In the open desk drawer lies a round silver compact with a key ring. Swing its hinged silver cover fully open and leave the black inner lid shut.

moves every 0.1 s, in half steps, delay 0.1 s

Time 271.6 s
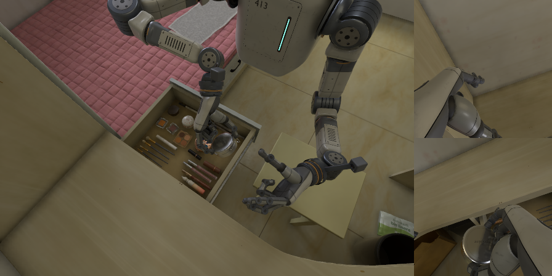C564 R505629307556560442418530452044t515506621i515585619m506545562r490543556l478541551e445585385 L522612280412464531536493593096t515510624i524398626m506396626r490460566l478461560e595649349

R433436478476512484500 L440510515507518513500e484498474
R436442481478512485500 L439510516509518513500e477498475
R440450485481510488500 L436508519508520514500e468496475
R448458488483508491500 L433504522507520513500e468494475
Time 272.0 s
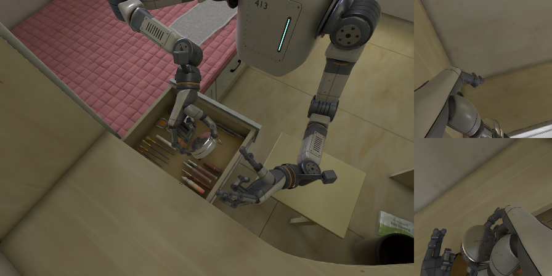C564 R491615301556541428418532454044t517506621i515585619m506545562r490543556l478541551e441584398 L510614283422453541550492586096t515510624i524398626m506396626r490460566l478461560e590649343

R459466492488508493500 L433502525505518511500e470494476
R473480495493506496500 L438500528507514510500e474496481
L447498528504510507500e476496489
R500498500 L458494525503506503500
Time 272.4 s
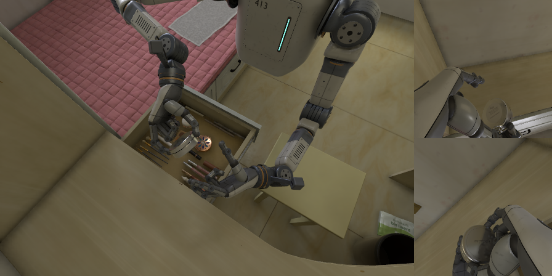C564 R482607299554531422417533455044t517506621i515585619m506545562r490543556l478541551e440583404 L496614289433443548562494578096t515510624i524398626m506396626r490460566l478461560e583648338

Rt500517499 L468494522501502501500
L483494514
R500500500 L493496507
L499500501500502500500
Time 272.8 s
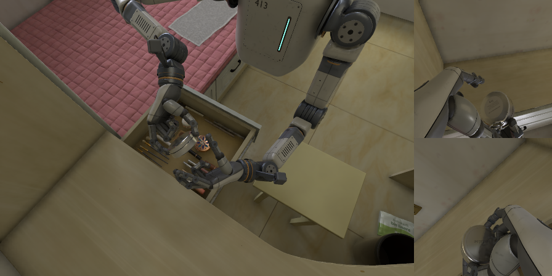C564 R482607299554531422417533455044t516506621i515585619m506545562r490543556l478541551e440583404 L489613293436442549564494577096t515510624i524398626m506396626r490460566l478461560e579647339

hold
L500500500500500500500
L500496503t500495501i500499500m500501500
L494492505t500489502i500502500m500504500r500500498l501500499
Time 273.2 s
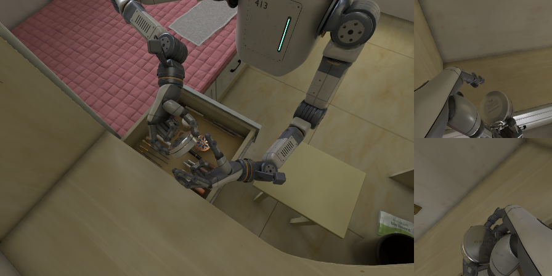C564 R482607299554531422417533455044t515506621i515585619m506545562r490543556l478541551e440583404 L488613293436441550565494576096t515510624i524398626m506396626r490460566l478461560e579647338

L491488508t500496501i500499500m500501500r500500499l501500500
L490486510t500503500i500501500m500501500r500500501
L490486510r500500501
L487486509i500501500
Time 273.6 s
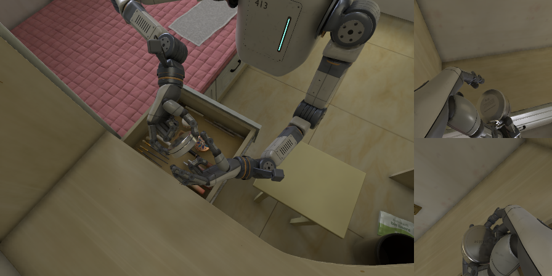C564 R481607299554531422417533455044t515506621i515585619m506545562r490543556l478541551e440583404 L487611295436442550565494576092t515505625i524398625m506399626r490460565l479461559e579647339

L490490507
hold
L500498500
hold
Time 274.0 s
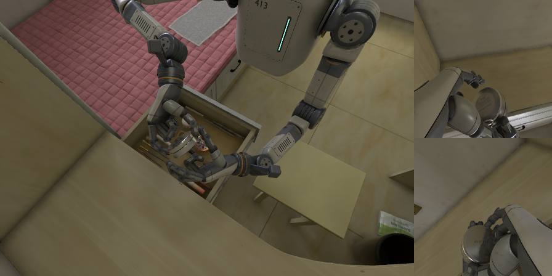C564 R482607299554531422417533455044t515506621i515585619m506545562r490543556l478541551e440583404 L485608296436441550565494576094t515508624i524399625m506399626r490460566l479461560e578647338

hold
L499498501503498500500t500488500i500512500m500511500
L497498503
L497498503t500490500i500510500m500511500
Lt500491500i500510500m501512500
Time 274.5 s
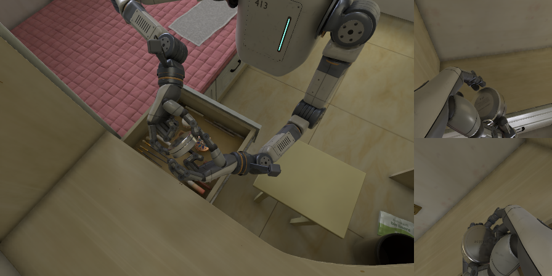C564 R482607299554531422417533455044t515506621i515585619m506545562r490543556l478541551e440583404 L485608297436441549564493577075t515498625i524409626m506407626r490460566l479461560e578648339

Rt503517499i501485499 Lt500501500i500511500m501512500
Lt500493500i500501500m500502499
Lt501475499i499506500m499507499r500500497l500500498
Lt502459494i499512499m499513497
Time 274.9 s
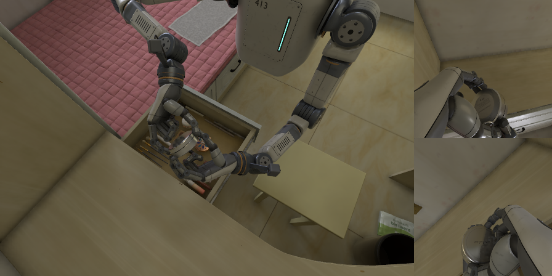C564 R482607299554531422417533455045t516506621i515585619m506545562r490543556l478541551e440583404 L484608296435441548564493577069t516498624i524415626m506414626r490460566l479461560e578648339

Lt502459493i498518499m500518497r500500497l500500497
Lt502460492i498521498m500521496r500500497
Rt500516498 Lr500500497l501499498
Lt501462492r500500497l501499498
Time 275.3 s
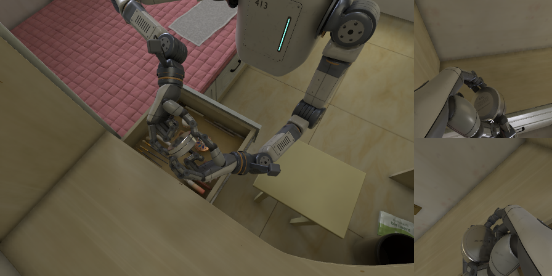C564 R481607299554531422417533455044t517507621i515585619m506545562r490543556l478541551e440583404 L485608297436441549564493577065t516492625i524412626m505412625r490460562l479461557e578648339

Lr500500497l500499498
hold
Rt500512499i501488499 Lr500499497l500500498
Rt500504500i500496500
Rt500499502i500501502 Ll500499498
Rt500498503i500500505
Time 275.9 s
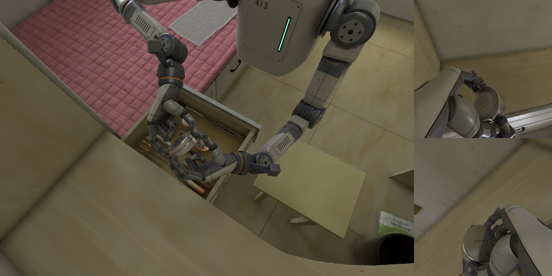C564 R481607299554531422417533455045t516506621i515587619m506545562r490543556l478541551e440583404 L484608297436441548564493577065t515492624i524413626m505412625r490459557l479459553e578648339

Rt496497502i501501505 Lr499499499l500499499
Rt500492502i501505504m500499505r500498503l500500503
Rt503493501i501509502m500498507r500499503l500499503
Rt503495501i500510501m500499508r500498507l501498506 Lr500498499l500500499
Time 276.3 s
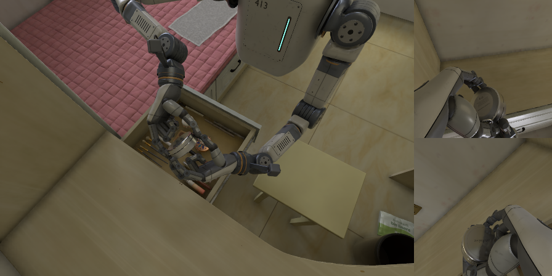C564 R482607299554531422417533455053t515500624i515591625m506544565r490542558l478541552e440583404 L485608296435441548564493577065t515492624i524413626m505412625r490458556l478458552e578648339

Rt499499500i500505500m500500506r500500504l500499503
Ri500499500m500500505r500500504l500500503
Ri500497500r500500502l500500502
Rr500500502
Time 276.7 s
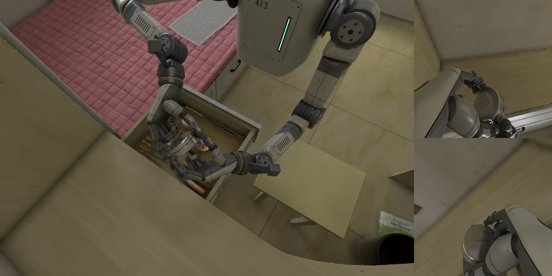C564 R482607299554531422417533455058t515498625i515597626m506544574r490541564l478540557e440583404 L484608297436441549564493577065t515492624i524413626m505412625r490457555l478458551e578648339

hold
Rr500499501l501500501
Rr500499501
hold
Rr500500501l500499501
R496496504
R490490510
R484480518
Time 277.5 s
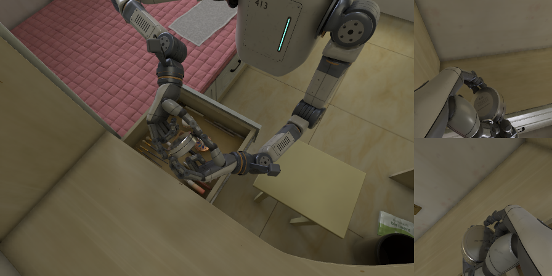C564 R481606299554531422417533455057t515498625i515596626m506544574r490541566l479539560e440583404 L484608297436441549564493577065t515492624i524413626m505412625r490457555l478458551e578648339

R479476522
R484484515
hold
hold
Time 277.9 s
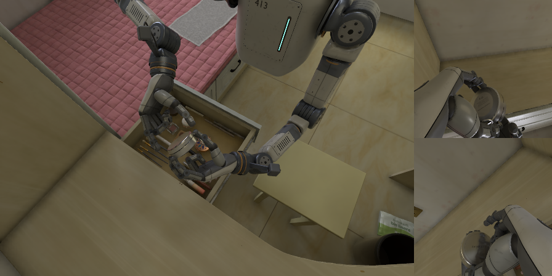C564 R477603303554531422417533455057t515498625i515596626m506544574r490541566l479539560e440581410 L484608297436441549564493577065t515492624i524413626m505412625r490457555l478458551e578648339

hold
R494498497501490504500t500505500i500495500 L500500500499504501500
R490496495504480510500t501509496i500489492 L500500500496508504500
R487496495504476513500t500511491i500490491e503474509 L499498499494510505500
R489496494504476513500t500512484i500488483 L499498499494510505500
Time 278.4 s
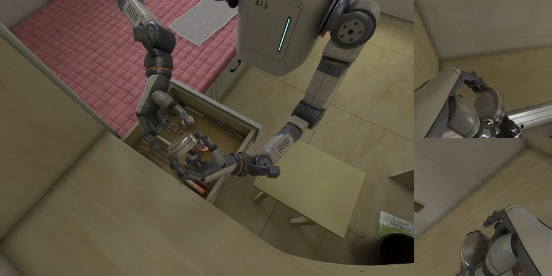C564 R477603302559534427419530450049t515503624i515589625m506544574r490541566l479539560e440580411 L485608297438441551566495575065t515492624i524413626m505412625r490457555l478458551e577647338

R488496493502476511500t501510485i501490488 L500500500496510504500
R489496494504476510500t501511491i501490493 L500500500496510504500
R490496493505476511500t501511496i501491498 L499500499494508505500
R492498491505476511500t501513499i502488500 L499500499494508505500
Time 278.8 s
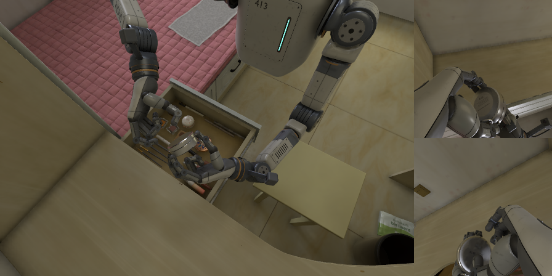C564 R474602301568541439427526436027t516517607i516575608m506544574r490541566l479539560e440574411 L485608297444441558572500570065t515492624i524413626m505412625r490457555l478458551e574646335

R493500490504476510500t501509500i501495500 L499500499497510506500
R495500491504476510500i501495500 L499498499497510506500
R496502490505474509500t500502500i500497500 L499498499496508504500
R498504489505474506500t499495499i500496499 L500500500496508504500
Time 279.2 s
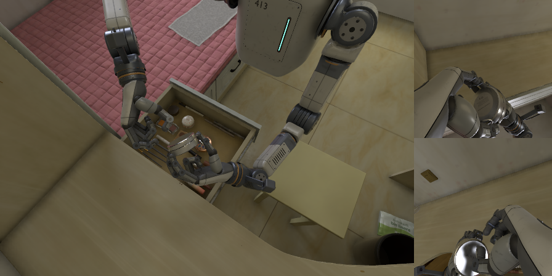C564 R473602300574548453438523425010t517530607i518566608m506544574r490541566l479539560e441573408 L485608297451441563576506565065t515492624i524413626m505412625r490457555l478458551e571644332

R502506487506474503500t500503497i501490496m500500498r500500498l500501498 L500500500497506503500
R503506486506474503500t500501499i500499499m500500501r500499500l500501500
R506510483507474502500t501507498i501495498m500500499r500500498l500500499 L500500500
R511514482507476499500t500501501i499504502m500500501r500500501l501500501
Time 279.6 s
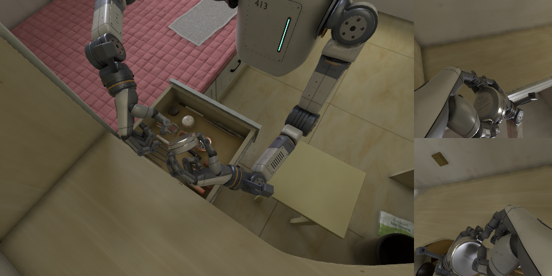C564 R473603298580552470453524415005t517531605i519558606m506543573r490540565l478539559e441577401 L485608297454441567579509561065t515492624i524413626m505412625r490457555l478458551e570643330

R512514483506480497500
R509510489506486497500
R506506495t500499501
R503502497501498499500
